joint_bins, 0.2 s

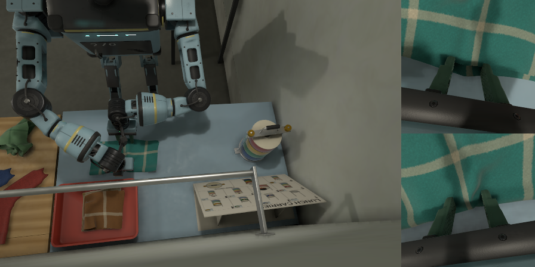R joints 105 7 -100 63 90 -77 -119, 551 -25 14, -10 1 -99, 8 100 1, 41. L joints 85 13 -85 104 46 -94 83, 430 -12 15, 24 -2 -97, -7 -100 0, 41. Torso joints 405. Base. Camera 831 164 1106, -35 14 -93, 12 99 10

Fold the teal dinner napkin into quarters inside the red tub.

128 127 128 126 129 127 127 84 128 127 127 127 128 127 128 84 128 128 128 128
